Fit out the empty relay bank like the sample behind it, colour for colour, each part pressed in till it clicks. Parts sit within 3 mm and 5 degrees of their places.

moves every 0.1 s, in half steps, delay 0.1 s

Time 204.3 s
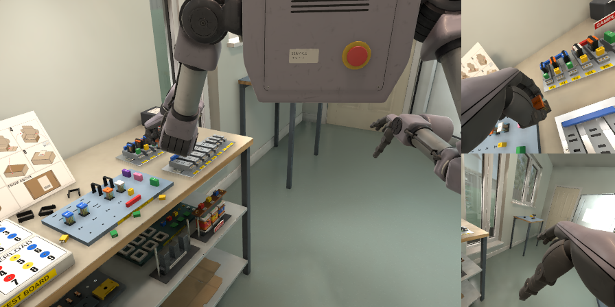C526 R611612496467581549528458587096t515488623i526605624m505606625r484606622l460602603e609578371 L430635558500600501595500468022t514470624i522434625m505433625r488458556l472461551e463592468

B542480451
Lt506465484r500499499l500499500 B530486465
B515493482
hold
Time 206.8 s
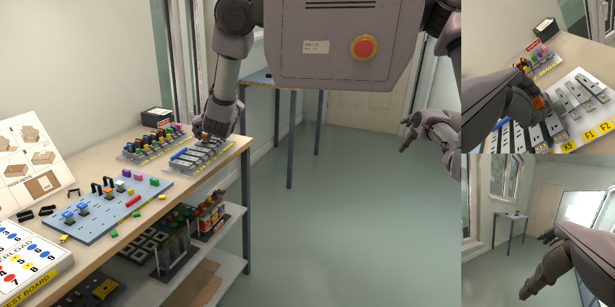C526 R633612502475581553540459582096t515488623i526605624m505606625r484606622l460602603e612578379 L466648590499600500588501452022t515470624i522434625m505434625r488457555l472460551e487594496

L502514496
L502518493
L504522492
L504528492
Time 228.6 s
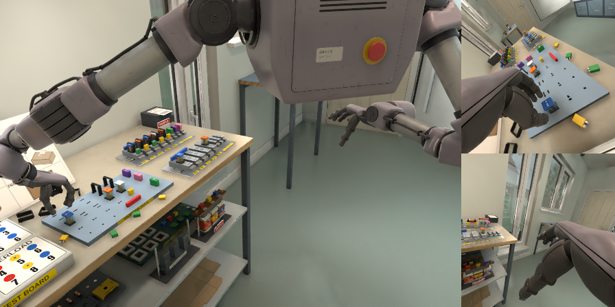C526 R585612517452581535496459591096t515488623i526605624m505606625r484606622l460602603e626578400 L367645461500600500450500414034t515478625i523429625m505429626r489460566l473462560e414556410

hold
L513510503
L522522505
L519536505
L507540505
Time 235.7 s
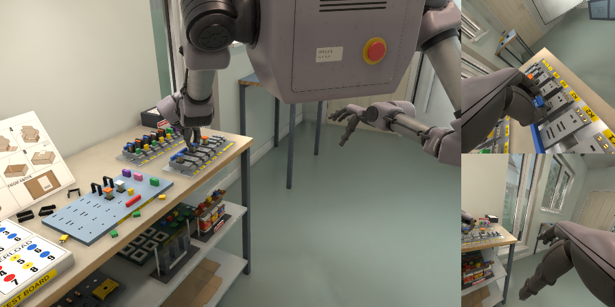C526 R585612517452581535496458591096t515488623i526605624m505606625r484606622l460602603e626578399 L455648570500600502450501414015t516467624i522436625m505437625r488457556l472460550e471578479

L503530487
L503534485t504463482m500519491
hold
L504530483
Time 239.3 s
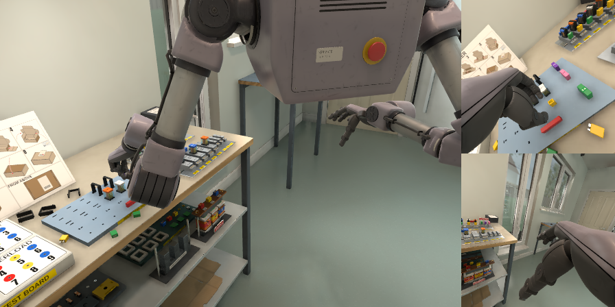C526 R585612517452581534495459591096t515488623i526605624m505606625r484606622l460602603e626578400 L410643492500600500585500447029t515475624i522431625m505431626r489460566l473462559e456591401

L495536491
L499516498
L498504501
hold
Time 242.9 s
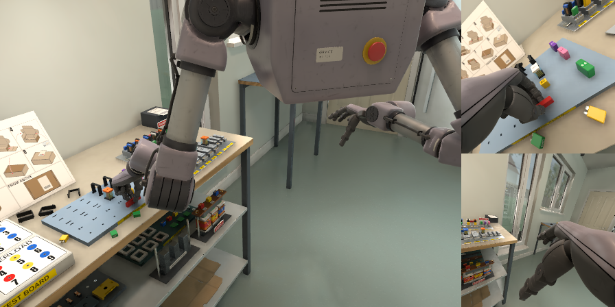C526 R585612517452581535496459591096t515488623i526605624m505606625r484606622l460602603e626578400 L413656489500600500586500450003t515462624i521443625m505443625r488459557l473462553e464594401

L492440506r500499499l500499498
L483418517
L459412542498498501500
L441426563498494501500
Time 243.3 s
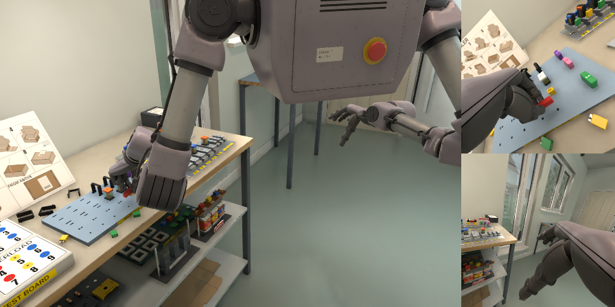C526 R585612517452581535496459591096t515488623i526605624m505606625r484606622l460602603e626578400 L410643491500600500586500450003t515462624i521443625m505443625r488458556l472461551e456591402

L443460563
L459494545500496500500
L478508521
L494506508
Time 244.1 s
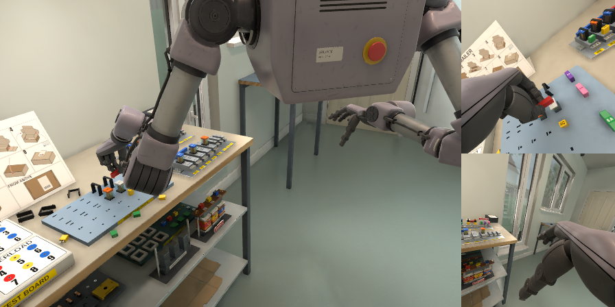C526 R585612517452581535496458591096t515488623i526605624m505606625r484606622l460602603e626578399 L399637503500600500588500453003t515462623i521443625m505443625r488458556l472461551e450591414

B504496500
B510490500
L503500503 B517483500
B524476501
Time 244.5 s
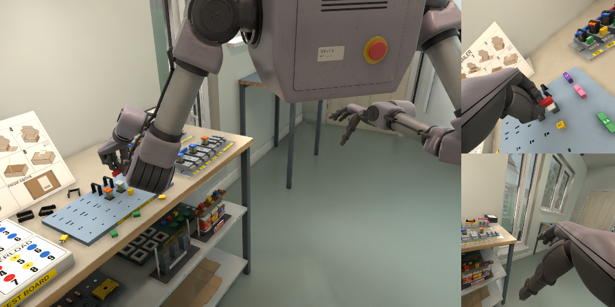C526 R587612521452581535496459591096t515488623i526605624m505606625r484606622l460602603e628578404 L402637507500600500588500453003t515462623i521443625m505443625r488458556l472461551e453591418

B531470501
B537464501
B541460501
B544457501
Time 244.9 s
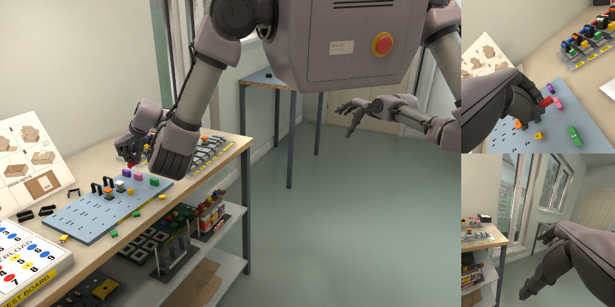C526 R597612539452581535495458591096t515488623i526605624m505606625r484606622l460602603e639578422 L412637524500600500588500453003t515462623i521443625m505443625r488458556l472461551e464591436

B548454502
B550451502
B551450502
B551450501
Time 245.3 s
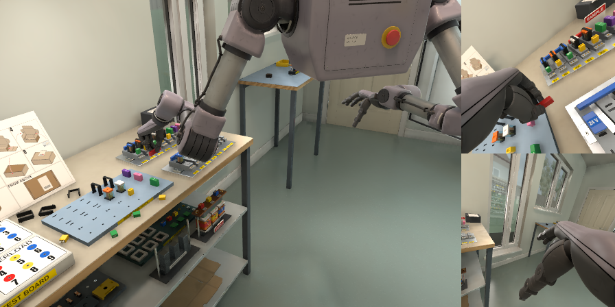C526 R612612564452581534495458591096t515488623i526605624m505606625r484606622l460602603e654578446 L427637548500600500589500454003t515462623i521443625m505443625r488458556l472461551e478591460

B550451501
B548453501
Lt506464480i498521490r500499500l500499499 B545456502
B540461501
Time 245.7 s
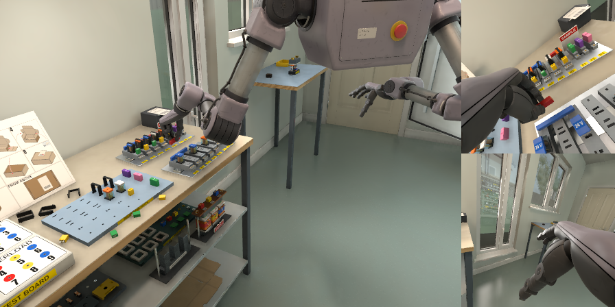C526 R626612589452581534494458591096t515488623i526605624m505606625r484606622l460602603e668578471 L441637572500600500589500454003t515462624i521443625m505443625r488457556l472460551e493591484

B535466501
B529471501
B523477501
B516484500
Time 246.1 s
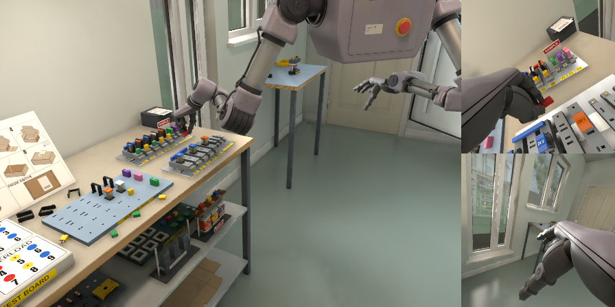C526 R635612605452581534494458591096t515488623i526605624m505606625r484606622l460602603e678578487 L450637588500600500589500454003t515462624i521443625m505443625r488457556l472460550e502591499

B509491500
hold
hold
hold
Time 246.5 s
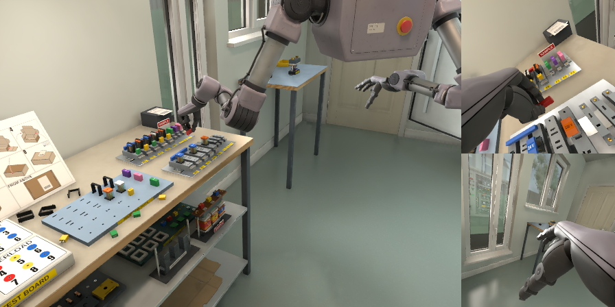C526 R636612607452581534494459591096t515488623i526605624m505606625r484606622l460602603e679578490 L451637590500600500589500454003t515462624i521443625m505443625r488457556l472460550e504591502

hold
hold
hold
L513508503504504505500
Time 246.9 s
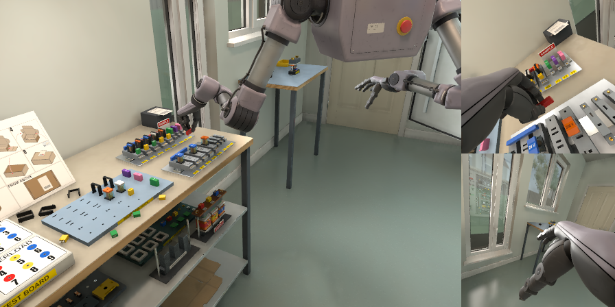C526 R636612607452581534494459591096t515488623i526605624m505606625r484606622l460602603e679578490 L451637590500600500589500454003t515462624i521443625m505443625r488457556l472460550e504591502

L524520504508508509500
L523542502506508508500
L510556499
L501544502
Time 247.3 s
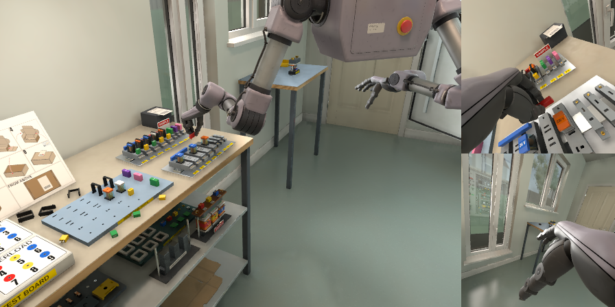C526 R636612607452581534494459591096t515488623i526605624m505606625r484606622l460602603e679578490 L455644590496600503587505450003t515462624i521443625m505443625r488457556l472460550e510594501

L498526501t506464481m500521487
L500512500
hold
L500502500
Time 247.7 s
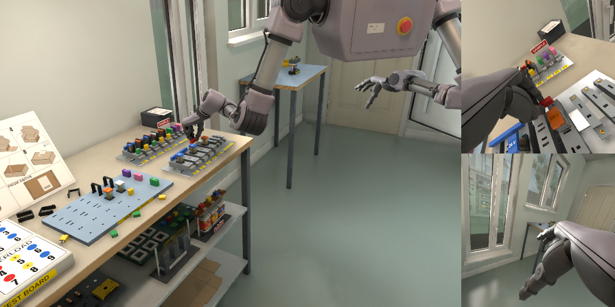C526 R636612607452581534494459591096t515488623i526605624m505606625r484606622l460602603e679578490 L455648591496600504587506450003t515462624i521443625m505444625r488457556l472460550e511595502

hold
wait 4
L499500498
hold
hold
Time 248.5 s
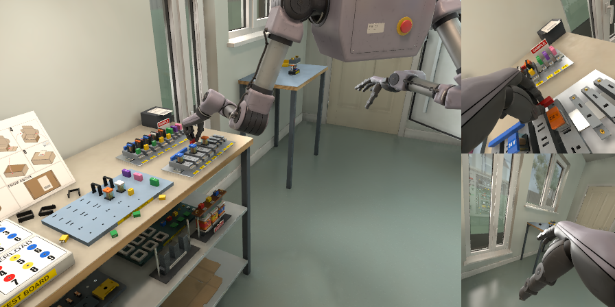C526 R636612607452581534494459591096t515488623i526605624m505606625r484606622l460602603e679578490 L455648590496600504587506450003t515462624i521443625m505444625r488457556l472460550e511594501

hold
L500504500
L500506497500502500500
L502506499
L500504500
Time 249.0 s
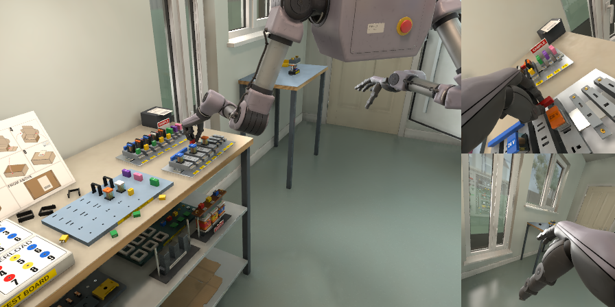C526 R636612607452581534494458591096t515488623i526605624m505606625r484606622l460602603e679578490 L455649590496600504586506450003t515462624i521443625m505444625r488457556l472460550e511594501

L500506500502500499500
L500508500
L499510498
L500510500
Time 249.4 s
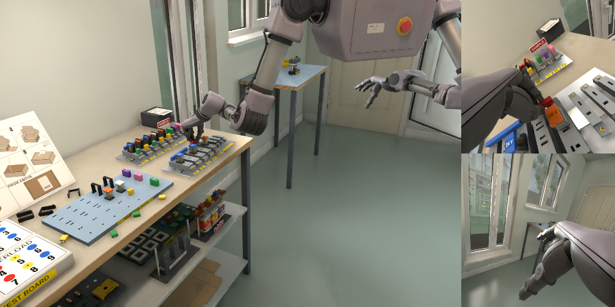C526 R636612607452581534494459591096t515488623i526605624m505606625r484606622l460602603e679578490 L455650590496600504586505450003t515462624i521443625m505444625r488457556l472460550e511594501

L502510499
L503512497
L503516495
L505520493
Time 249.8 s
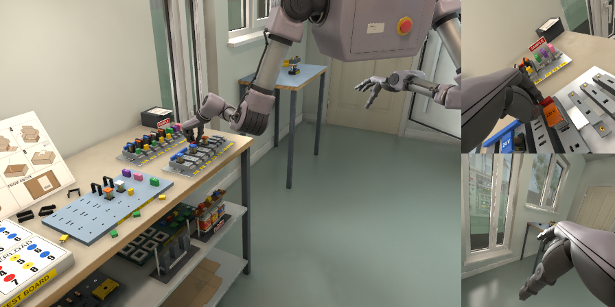C526 R636612607452581534494458591096t515488623i526605624m505606625r484606622l460602603e679578490 L455652590496600505586506450003t515462624i521443625m505444625r488457556l472460550e512595501

L505524491
L507528489
L507528489t506462479i498520491m500518490
hold
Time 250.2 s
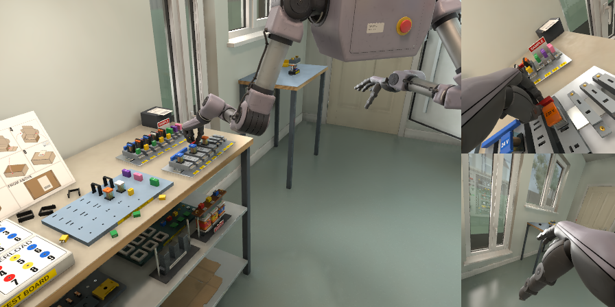C526 R636612607452581534494458591096t515488623i526605624m505606625r484606622l460602603e679578490 L455652590495600505586507449003t515462624i521443625m505444624r488457556l472460550e513595501

L507528489
hold
L507526489t504470486i499515494m500514493
L505516493t501489496i500505498m500505498
L502508496t500501500i500500499m500501500
L500502497i500500499m500500499
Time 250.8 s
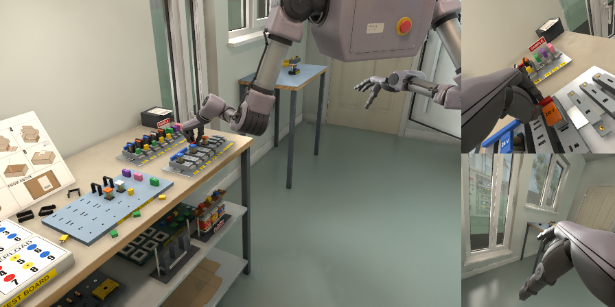C526 R636612607452581534494458591096t515488623i526605624m505606625r484606622l460602603e679578490 L455652590496600505586506449006t515463624i521442625m505443625r488457556l472460550e512595501

L500498500t500501500i500499500m500500499
L500496500
Lt500502500i500498500m500498500
Lt500506500i500495500m500495500r500501503l500501503
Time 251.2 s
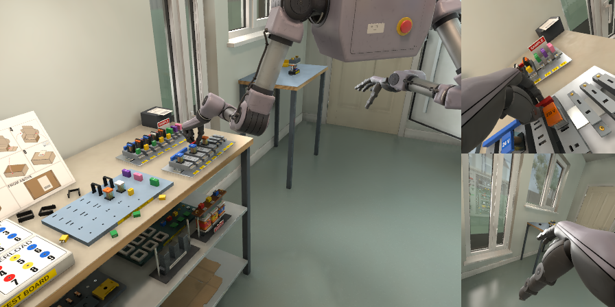C526 R636612607452581534494459591096t515488623i526605624m505606625r484606622l460602603e679578490 L455652590496600504586505450009t515465624i522440625m505441625r488457556l472460550e512595501

L500498500t500506500m500494500r500502506l501502505
Lt500504500i500498500m500497500r500503507l501503506
L500496500r500502506l500501505
L500484500r500501504l500500504
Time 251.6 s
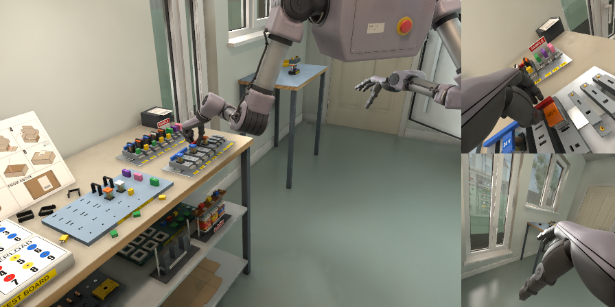C526 R636612607452581534494459591096t515488623i526605624m505606625r484606622l460602603e679578490 L455651590496600504586505450019t515470624i522436625m505436625r489460563l473463557e512595501

L500470500m500501501
L500458500
L500456500r500500501
L500470500
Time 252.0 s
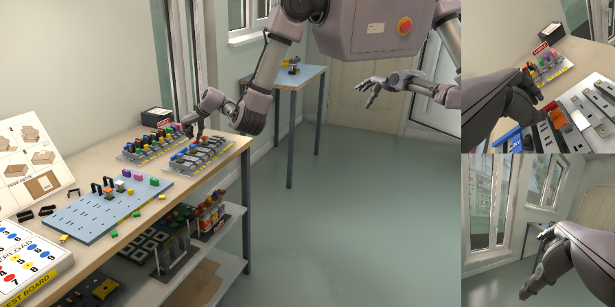C526 R636612607452581534494459591096t515488623i526605624m505606625r484606622l460602603e679578490 L455643590496600504586506450019t515470624i522436625m505437626r489460565l473462559e509593499

hold
hold
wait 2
L500500500t500504502i500494502m500503497
Lt500517503i502481503m500514485
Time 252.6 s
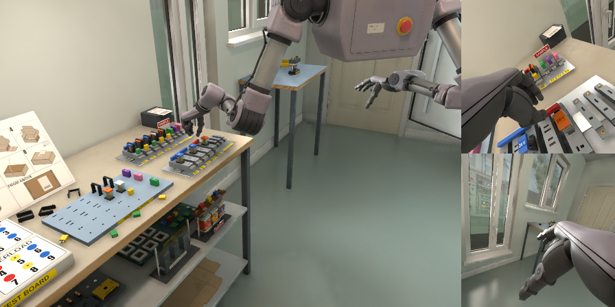C526 R636612607452581534494459591096t515488623i526605624m505606625r484606622l460602603e679578490 L455642590496600504586505450020t515471624i522435626m505438625r489460566l473462559e508593499

Lt500531501i503468501m500520467
Lt500535498i503467498m500513461
Lt500526496m500503469
Lm500500483
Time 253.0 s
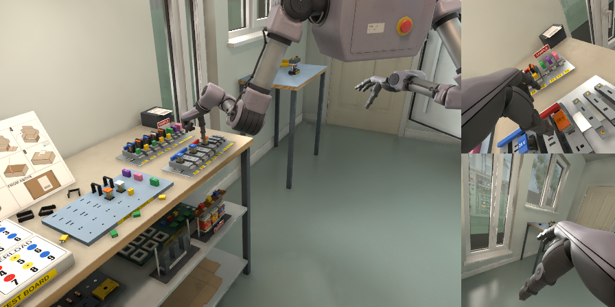C526 R636612607452581534494459591096t515488623i526605624m505606625r484606622l460602603e679578490 L455642590496600504586505450065t515507624i526398625m505456582r489460566l473462559e508593499

Li500497499m500500492
hold
hold
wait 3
L488486489497500503500t500494501i499505501
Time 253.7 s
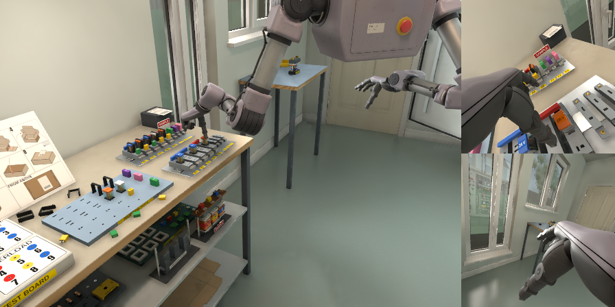C526 R636612607452581534494459591096t515488623i526605624m505606625r484606622l460602603e679578490 L455642590496600504586505450072t514512623i526395624m505456574r489460566l473462559e508593499

L473472471494498505500t500490501i499509501
L445468444488496507500t500488501i499511501
L426474424484496508500t500489500i499510500
L416480412482494510500t500489500i499510500
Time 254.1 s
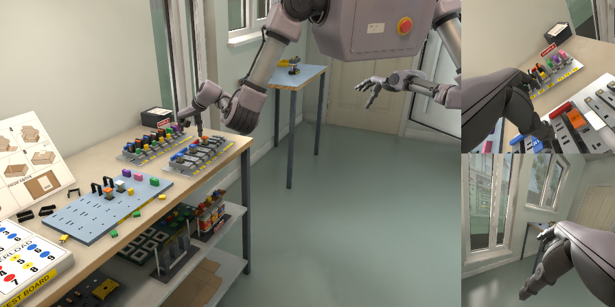C526 R636612607452581534494459591096t515488623i526605624m505606625r484606622l460602603e679578490 L447637582492600498587506451055t515501624i525406626m505456574r489460566l473462559e497586491

L412486407481494511500t500489500i499510500
L412492407480494514500i499510500
L412494407480494514500t500494500i499505500
L414498407481494511500t500501500i500501500
